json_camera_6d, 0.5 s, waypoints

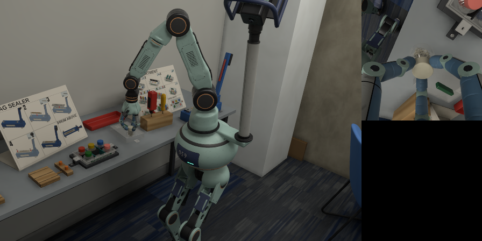R -252 34 1726, -9 87 48, -74 -38 56, 25, tips 0 -19 146, 18 10 146, -19 11 146. Base. Camera 920, 8 -90 -43
{"arm": {"position": [-0.252, 0.034, 1.726], "rotation": [-0.670, 0.301, -0.678, -0.737, -0.381, 0.559], "gripper": 0.025, "thumb": [0.000, -0.019, 0.146], "index": [0.018, 0.010, 0.146], "middle": [-0.019, 0.011, 0.146]}, "base": [0.000, 0.000, 0.000]}

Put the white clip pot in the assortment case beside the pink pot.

{"arm": {"position": [-0.250, 0.034, 1.727], "rotation": [-0.670, 0.300, -0.679, -0.737, -0.381, 0.559], "gripper": 0.010, "thumb": [0.000, -0.005, 0.139], "index": [-0.001, -0.001, 0.135], "middle": [-0.001, 0.001, 0.136]}, "base": [0.070, -0.001, 0.000]}
